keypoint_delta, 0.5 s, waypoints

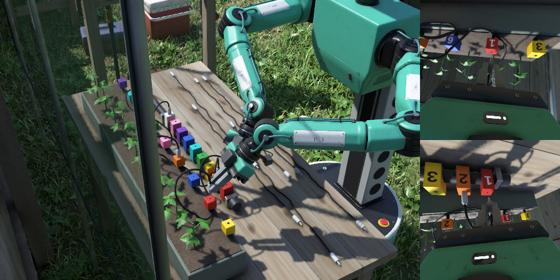R 47 1014 1141, -45 70 -55, 77 0 -64, 11. L -2 940 1002, -68 71 -20, 28 0 -96, 11. Base. Camera 1123, -1 61 79, 100 1 0

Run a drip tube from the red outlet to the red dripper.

R499505499509501493491501508 L499506500497501511503501490 B500500500
